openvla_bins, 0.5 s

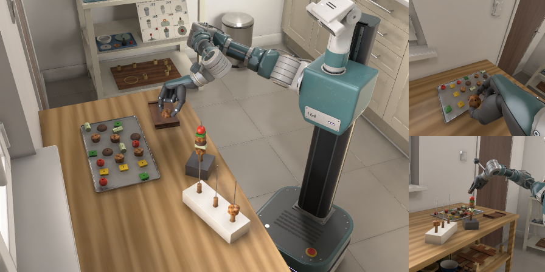R -118 -82 1453, -32 93 21, -86 -37 35, 15, tips 15 26 124, 15 69 126, 6 45 66, -10 41 58, -22 41 53. Base. Camera 1820, 2 -78 -63

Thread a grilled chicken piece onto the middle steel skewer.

181 149 57 130 114 117 1 128 128 128 128 128 128 128 128 128 128 128 128 128 128 128 128 128 128
